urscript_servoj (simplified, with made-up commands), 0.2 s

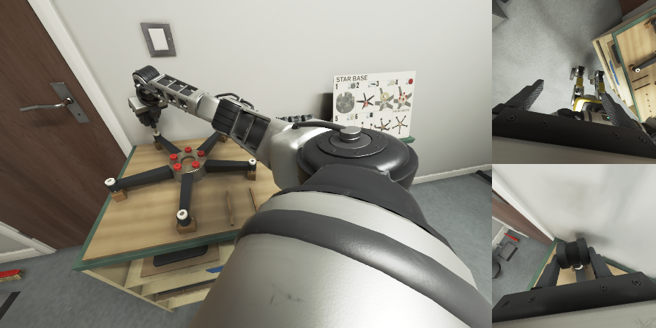R joints 73 35 -49 47 -134 64 17, 712 -405 154, 63 -14 -76, -21 -98 0, 51. L joints 169 40 -124 89 -34 116 -136, 295 235 485, 0 0 -100, 0 -100 0, 110. Torso joints 369. Base. Head -60 42. Camera 82 -73 449, 37 -64 -67, -87 -50 0
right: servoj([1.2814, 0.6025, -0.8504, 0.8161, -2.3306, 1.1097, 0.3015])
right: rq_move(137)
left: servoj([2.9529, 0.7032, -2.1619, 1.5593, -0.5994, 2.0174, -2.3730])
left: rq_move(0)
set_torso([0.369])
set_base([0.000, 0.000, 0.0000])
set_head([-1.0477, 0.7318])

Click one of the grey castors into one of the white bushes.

right: servoj([1.2742, 0.5996, -0.8514, 0.8106, -2.3312, 1.0978, 0.3016])
right: rq_move(160)
set_base([0.000, 0.000, 0.0001])
set_head([-1.0460, 0.7320])
